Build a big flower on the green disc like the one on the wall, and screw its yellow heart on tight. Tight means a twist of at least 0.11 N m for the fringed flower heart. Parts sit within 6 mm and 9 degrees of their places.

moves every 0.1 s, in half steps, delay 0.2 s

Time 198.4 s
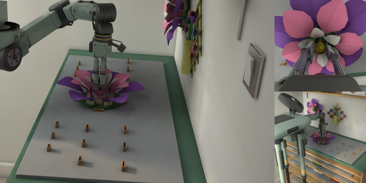C522 R479646629500600500516500599038e430605703

R500498500500380500500e480460494
R500500500500378500500e492484498
R500500500500378500500e500500500
R500500500500378500500e498500502
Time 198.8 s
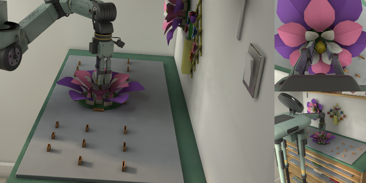C522 R479646629500600500443500582038e426595701

R500502500500378500500e496496500
R500500500500380500500e500502502
R500500500500376500500e504508502
R500500500500376500500e498496500
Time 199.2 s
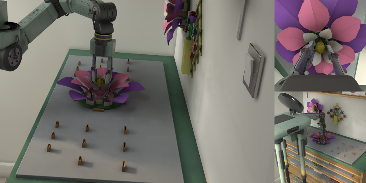C522 R479646629500600500400500496038e425595701

R500500500500378500500e498498500
R500500500500380498500e500502502
R500500500500376500500e502502500
R500500500500378500500e502504500
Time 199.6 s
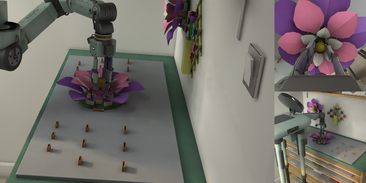C522 R479646629500600500441500419038e426595701

R500500500500376500500e498498500
R500500500500378500500e498496500
R500500500500378500500e502504502
R500500500500378500500e502506502
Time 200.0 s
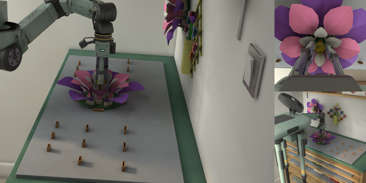C522 R479646629500600501526501403038e425594701

R500500500500382498500e498498500
R500500500500388498500e496494500
R500500500500400500500e498498500
R500500500498420500500
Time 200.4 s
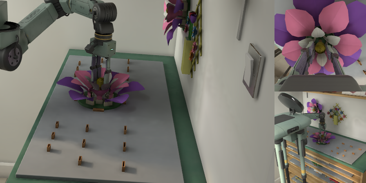C522 R479646629500600501586500449038e426595701

R500500500500436500487
R500500500500466500500
R500500500500488500500
hold
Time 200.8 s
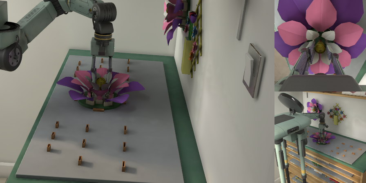C522 R479646629500600501599500512036e424592701

hold
hold
R500500500500508500493
R500504500500546500504
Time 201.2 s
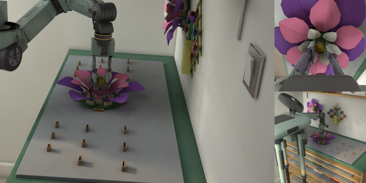C522 R479646629500600500599500513031e424592701

R500506500500588500500
R500506500500610500500e526556511
R500506500500616500500
R500506500500618502500e516534504
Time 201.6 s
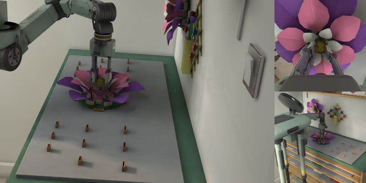C522 R479646629501600500593500462031e428600702

R500506500500616502500e508514500
R500506500500614500500e500498498
R500506500500614500500e500500500
R500506500502614500500e500500500
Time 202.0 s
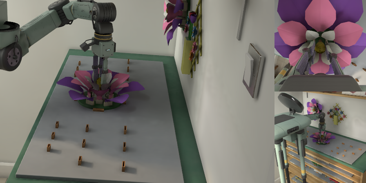C522 R479646629500600500532500405031e430604703

R500506500502614500500e504504498
R500506500500614500500e500502500
R500506500500616502500e500500500
R500506500500614500500e500502500
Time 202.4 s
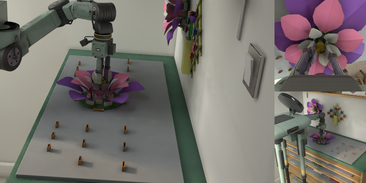C522 R479646629500600500461500408031e430604703

R500506500500616500500e498498500
R500506500500616500500e504506498
R500506500502618500500e502502500
R500506500500614500500e502502498
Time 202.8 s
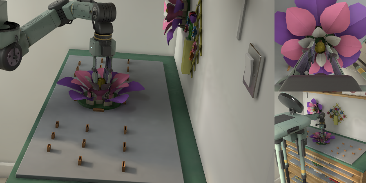C522 R479646629500600500405500468031e429604703

R500506500500614500500e498498500
R500506500500616500500e500502500
R500506500500616500500e502506500
R500506500500616500500e500502500
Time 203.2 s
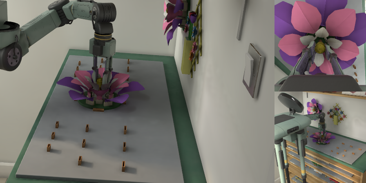C522 R479646629500600500418500557031e430604703

R500506500500612500500e502506500
R500506500500606500500e498496498
R500506500500592502500e500498498
R500506500500574500500
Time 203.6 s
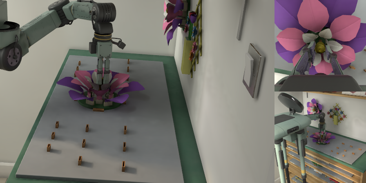C522 R479646629501600500485500599031e429604703

R502506498500558500500e510518500
R502506498500544500500e500498500
R500506498500532500500e492484500
R500504500500520500500
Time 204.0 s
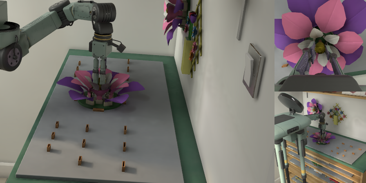C522 R479646629500600500529500596031e430605703

hold
hold
R500506500500506500500e498498500
R500506500500510500500
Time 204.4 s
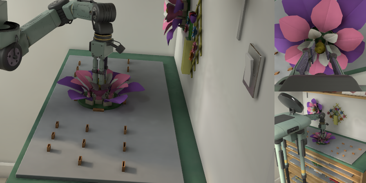C522 R479646629501600500536499593031e429603703

R500506500500514502500
R500506500500514502500
hold
hold
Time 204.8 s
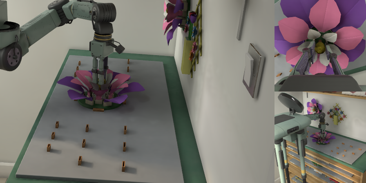C522 R479646629500600500543499590031e430603703

R500506500500504500510
R500506500500502500507
hold
hold
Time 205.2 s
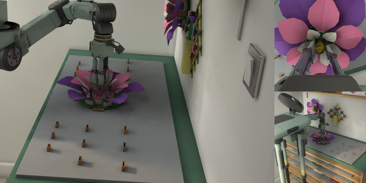C522 R479646629500600500545499589035e430604703

R500498500
R500488500
R500474500
R500456500e498476492
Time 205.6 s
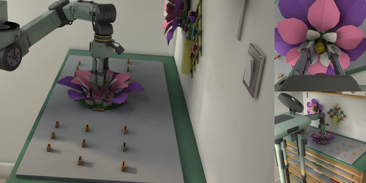C522 R479646629500600500545500590038e430604703

R498442500500500500522e496468490
R496424500e496462486
R490414500500500500540e494460486
R474412497500500500540e488458488
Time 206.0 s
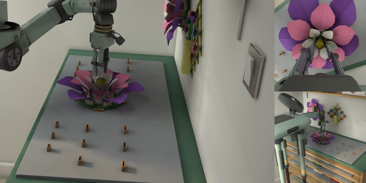C522 R479636629500600500545500590041e429600702

R458418497500500500540e478460492
R442432499500500502540e470468499
R436450501500500502540e466476503
R440470501500500500540e468486507
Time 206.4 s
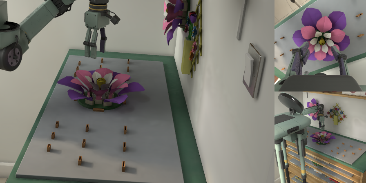C522 R472618629501600500545500589074e426591699

R450482501502500500533e474492507
R472494499
R490500500500500502500
hold
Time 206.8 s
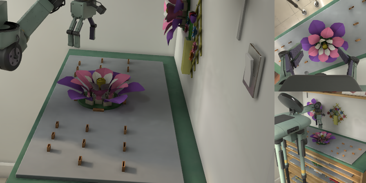C522 R460612629501600501545499589109e420588700

hold
hold
hold
R500500500
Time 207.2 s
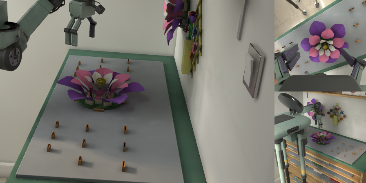C522 R460612629501600500545499589120e419588701

hold
hold
hold
hold
